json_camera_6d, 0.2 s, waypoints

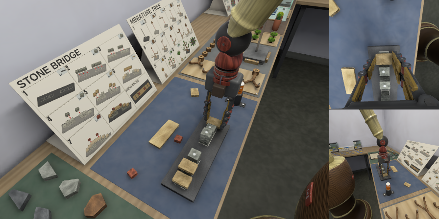R 170 29 665, 3 71 70, 86 34 -38, 45. Base. Camera 545, -4 -72 -70
{"arm": {"position": [0.170, 0.029, 0.665], "rotation": [0.508, -0.613, 0.605, 0.861, 0.337, -0.382], "gripper": 0.045}, "base": [0.000, 0.000, 0.000]}

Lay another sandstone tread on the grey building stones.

{"arm": {"position": [0.170, 0.030, 0.667], "rotation": [0.508, -0.613, 0.605, 0.861, 0.338, -0.381], "gripper": 0.039}, "base": [0.000, 0.000, 0.000]}
